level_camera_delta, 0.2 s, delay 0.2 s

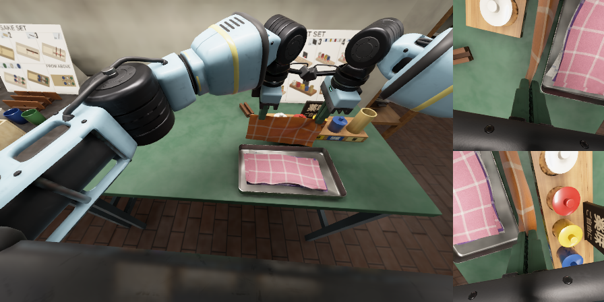R 293 312 372, 2 99 11, 10 -11 99, 2. L 115 312 391, 1 99 11, -10 11 -99, 2. Base. Head 4 52. Camera 456, 0 79 61, 100 0 0

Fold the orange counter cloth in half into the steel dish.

R499504474501500500501 L498504474501500500501 B500500500
